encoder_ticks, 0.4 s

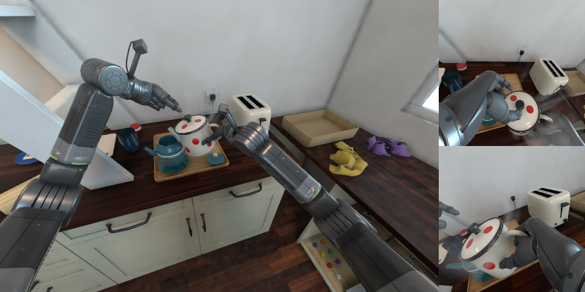R joints 54 16 -46 98 22 -64 93, 595 38 211, 31 74 -59, 94 -33 8, 21, tips 15 2 126, 21 42 62, 6 33 89, -12 65 121, -34 78 112. L joints 67 28 -27 90 52 -85 72, 610 148 317, 18 -71 -68, -93 -34 11, 32, tips 15 -14 124, 15 -79 125, 6 -43 74, -10 -40 66, -21 -39 59. Torso joints 371. Base. Head 0 38. Camera 83 1 561, 78 0 -62, 0 -100 0
2665,2228,1520,3165,2295,1317,3105,21,15,2,126,21,42,62,6,33,89,-12,65,121,-34,78,112,2808,2371,1739,3077,2638,1081,2871,32,15,-14,124,15,-79,125,6,-43,74,-10,-40,66,-21,-39,59,371,0,0,2048,2049,2480

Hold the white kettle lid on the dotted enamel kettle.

2656,2237,1533,3159,2312,1338,3104,6,17,9,127,21,43,58,6,33,89,-10,62,121,-34,78,112,2784,2352,1723,3081,2610,1106,2884,32,15,-14,124,15,-79,126,6,-43,74,-10,-40,65,-21,-39,59,371,0,0,2048,2049,2480
